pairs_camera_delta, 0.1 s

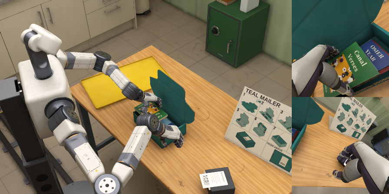R 111 207 1637, 6 73 68, 93 -29 22, 30, tips 16 24 125, 21 69 125, 4 69 125, -12 70 121, -27 72 109. L 31 75 1962, 6 73 68, -81 44 -40, 96, tips 15 15 122, 21 -100 124, 4 -101 126, -13 -101 122, -28 -96 107. Base. Camera 1500, -6 -73 -68

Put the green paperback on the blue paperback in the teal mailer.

R: position x=+0 y=+0 z=+0 rotation rx=+0.1 ry=+0.0 rz=+0.0 grip=-1 thumb thumb_x=+0 thumb_y=+0 thumb_z=+0 index index_x=+0 index_y=+1 index_z=+0 middle middle_x=+0 middle_y=+0 middle_z=+0 | L: position x=+30 y=+17 z=-15 rotation rx=+0.0 ry=+0.1 rz=-0.4 grip=-10 thumb thumb_x=-1 thumb_y=-19 thumb_z=+4 index index_x=+0 index_y=+14 index_z=+2 middle middle_x=+0 middle_y=+3 middle_z=+0 ring ring_x=+0 ring_y=+5 ring_z=+1 little little_x=+1 little_y=+0 little_z=+0 | base forward=+0 left=+0 turn_left=+0.0
